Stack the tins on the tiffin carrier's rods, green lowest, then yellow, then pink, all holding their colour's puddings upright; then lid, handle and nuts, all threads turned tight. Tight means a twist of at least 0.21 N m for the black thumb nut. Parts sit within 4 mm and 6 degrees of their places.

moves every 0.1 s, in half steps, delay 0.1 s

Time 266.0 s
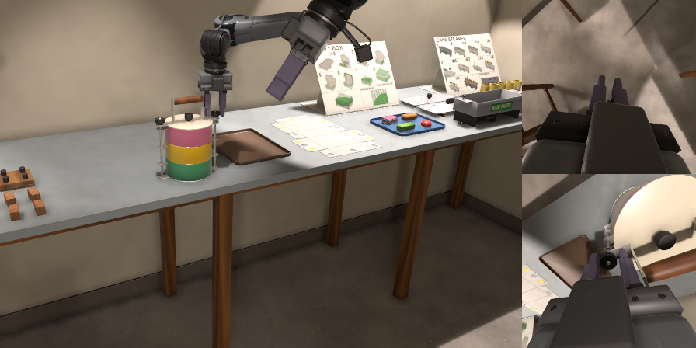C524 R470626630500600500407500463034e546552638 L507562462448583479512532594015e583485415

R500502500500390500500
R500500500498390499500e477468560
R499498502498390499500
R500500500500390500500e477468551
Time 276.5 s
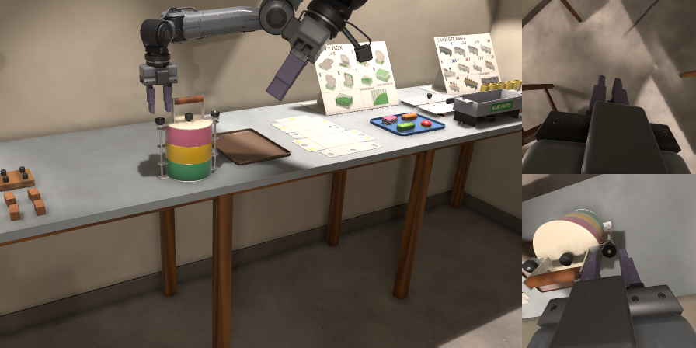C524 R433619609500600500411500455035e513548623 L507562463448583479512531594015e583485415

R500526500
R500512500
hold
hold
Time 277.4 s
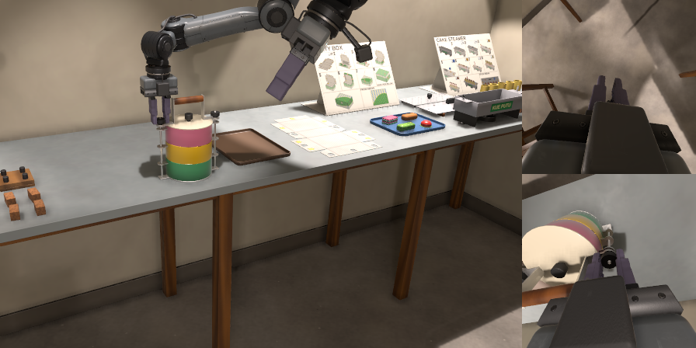C524 R433626609500600500411500455025e512547626 L507562462448583479512532594015e583485415

hold
hold
R500500500
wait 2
R500500500500548500500
R500500500500594500500
R500500500500610500500
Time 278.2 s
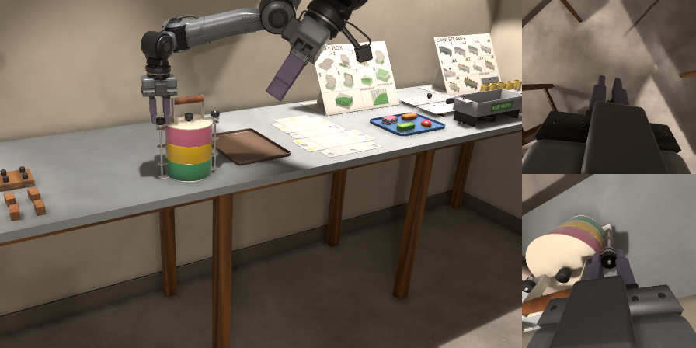C524 R433626609500600500402500479025e513548625 L507562462448583479512532594015e583485415

R500500500498608499500
R500500500498582499500
R500500500500552500500
R500500500500540500500
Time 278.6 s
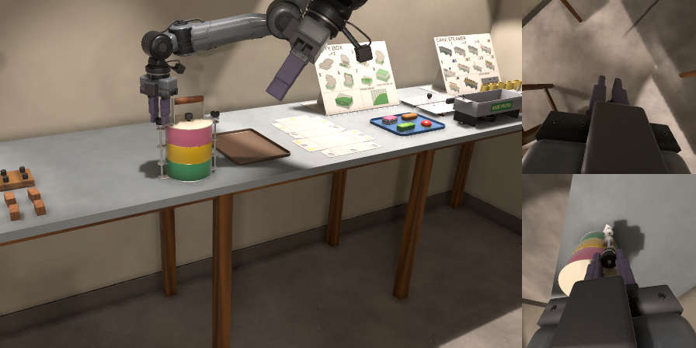C524 R433626609500600500411500545025e518551619 L507562462448583479512532594015e583485415

R502500501500538500500
R502500501500538500500
R502500501498538499500
R500500500498538499500
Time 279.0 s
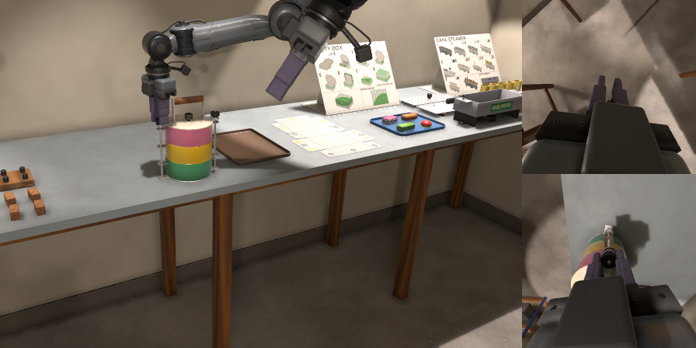C524 R433626609500600500427500568025e519551617 L507562462448583479512532594015e583485415

R502500501500538500500
R502500501500538500500
R503500499500538500500
R503500499500536500500
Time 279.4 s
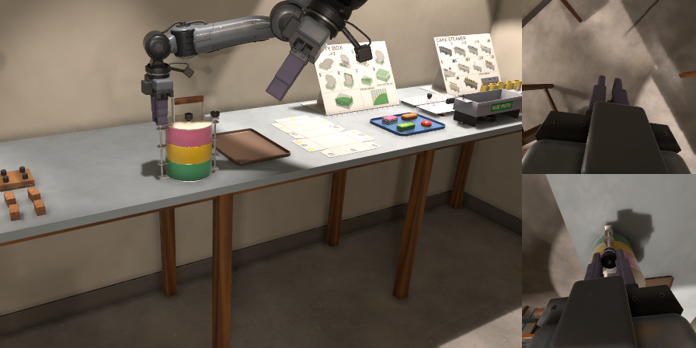C524 R432626609500600500449500586025e520552615 L507562462448583479512532594015e583485415

R503500499500536500500
R502500501500538500500
R503500499500538500500
R503500499500538500500
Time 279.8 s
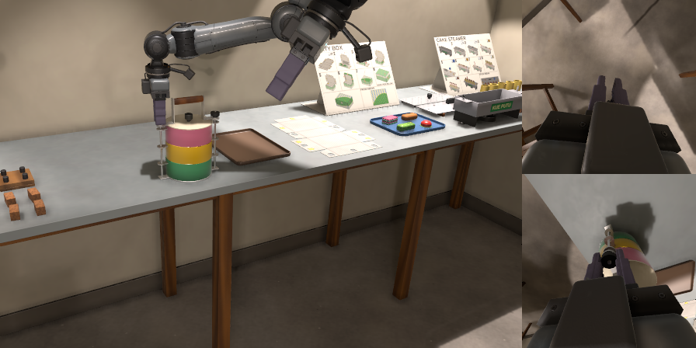C524 R432626609500600500475500597025e521552613 L507562462448583479512532594015e583485415

R503500499500538500500
R503500499500538500500
R503500499500538500500
R503500499500538500500
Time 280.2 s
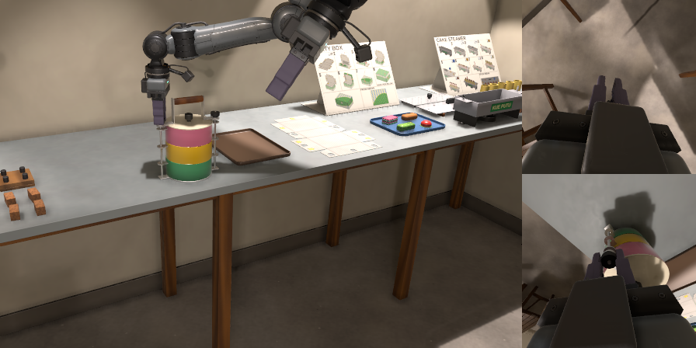C524 R432626609500600500503500600025e521552612 L507562462448583479512532594015e583485415

R501500498500538500500
R502500501500496500500
hold
hold
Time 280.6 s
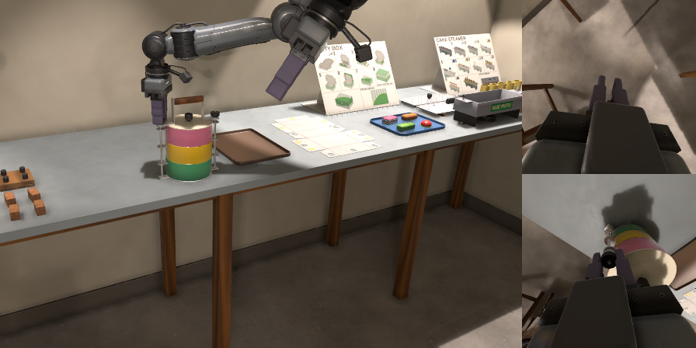C524 R432626609500600500514500599025e521552611 L507562462448583479512532594015e583485415

R502500501500498500500
hold
R502500501500500500500
R502500501500520500500
R502500501500544500500
R500500500500558500500
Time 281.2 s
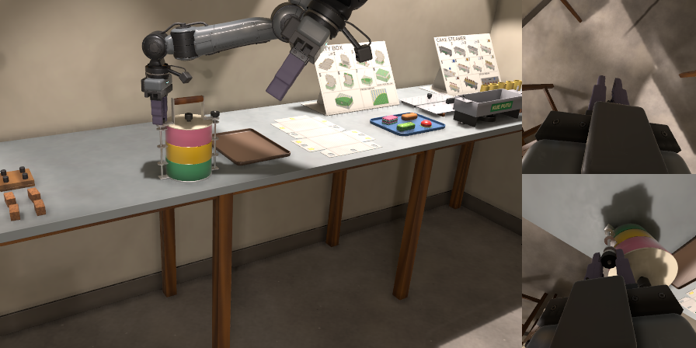C524 R432626609500600500524500597025e521552611 L507562462448583479512532594015e583485415

R501500498500562500500
R501500498500562500500
R501500498500560500500
R501500498500540500500
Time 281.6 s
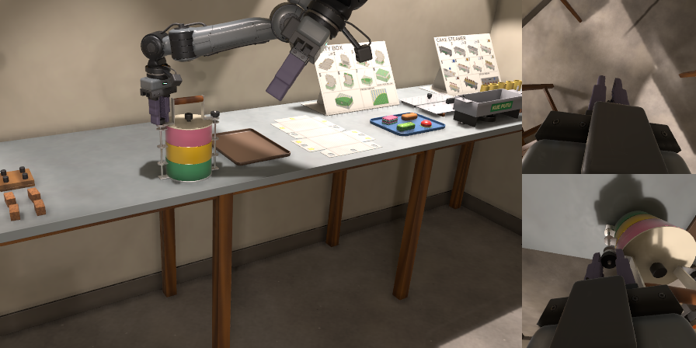C524 R433626609500600500564500577025e520552608 L507562462448583479512532594015e583485415

R501500498500516500500
hold
hold
R501500498500524500500
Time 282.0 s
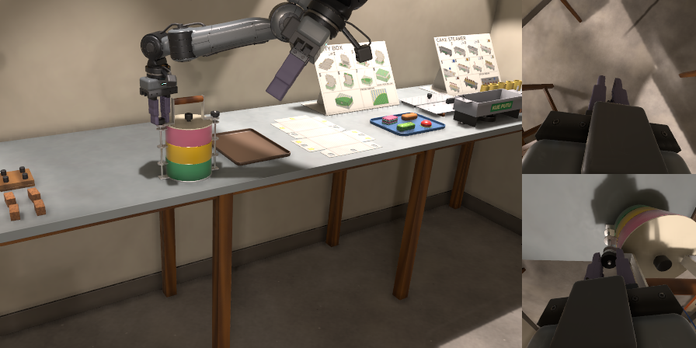C524 R433626609500600500573500568025e520551607 L507562463448583479512532594015e583485415

R501500498500548500500
R501500498500556500500
R501500498500554500500
R501500498500534500500
